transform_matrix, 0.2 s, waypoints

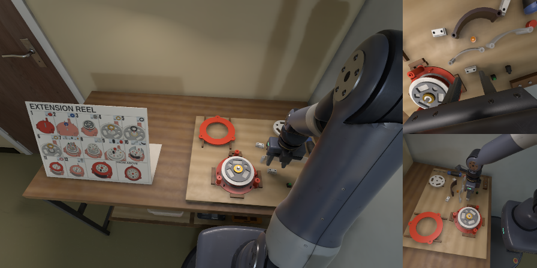R 396 -89 888, 0 1 -100, -11 -99 -1, 44. Base. Camera 16 158 1511, 62 5 -78, 7 -100 0
matrix: 0.994 -0.110 -0.002 0.396 -0.110 -0.994 0.007 -0.089 -0.002 -0.006 -1.000 0.888; gripper: 0.044
base: 0.000 0.000 0.000

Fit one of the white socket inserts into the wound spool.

matrix: 0.994 -0.109 -0.001 0.396 -0.109 -0.994 0.001 -0.092 -0.001 -0.001 -1.000 0.874
